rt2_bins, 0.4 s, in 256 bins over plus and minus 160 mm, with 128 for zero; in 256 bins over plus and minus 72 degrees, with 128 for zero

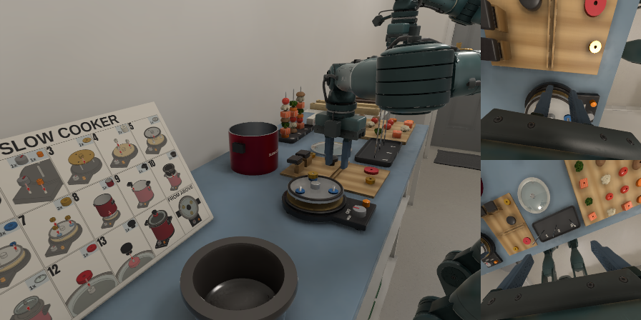R 415 -73 286, 0 0 -100, 0 -100 0, 110. L 405 285 89, -1 1 -100, -100 -1 1, 31. Base. Camera 73 949 399, 66 -64 -38, -71 -70 -4

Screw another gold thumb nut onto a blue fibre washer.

0 128 128 128 128 128 128 0 115 105 126 129 127 192 184 128 128 128
